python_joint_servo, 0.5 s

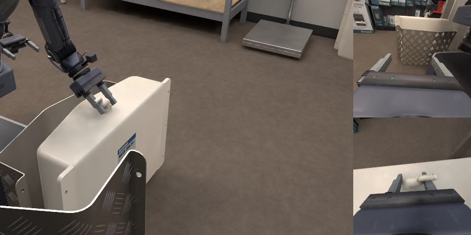R joints 96 31 37 135 36 -57 152, 173 -574 527, 2 -71 -71, -100 -2 -1, 53. L joints 28 84 13 68 33 74 36, 470 70 437, -22 -96 -18, -98 22 1, 110. Torso joints 202. Camera -693 -1199 1198, 76 33 -56, 43 -90 5
right.servo_j([1.682, 0.532, 0.643, 2.363, 0.628, -1.003, 2.650])
right.gripper.move(0.053)
left.servo_j([0.491, 1.460, 0.220, 1.179, 0.581, 1.296, 0.623])
left.gripper.move(0.110)
torso.move(0.202)

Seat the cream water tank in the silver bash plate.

right.servo_j([1.570, 0.629, 0.656, 2.559, 0.647, -1.296, 2.805])
right.gripper.move(0.043)
left.servo_j([0.491, 1.463, 0.219, 1.175, 0.581, 1.297, 0.622])
torso.move(0.203)
